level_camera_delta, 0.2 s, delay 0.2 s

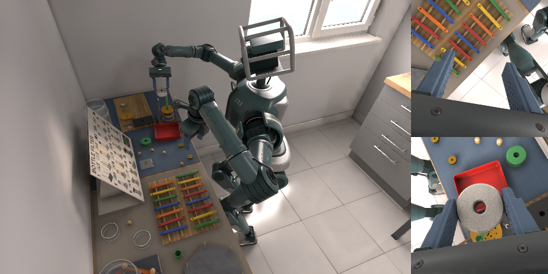R -218 743 1129, 6 79 -62, -100 1 -9, 54. L -32 637 647, -13 99 11, 64 0 77, 59. Base. Camera 979, 1 69 72, 100 -2 0

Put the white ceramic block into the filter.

R493517579500477500496 L500500500500500500499 B500500500
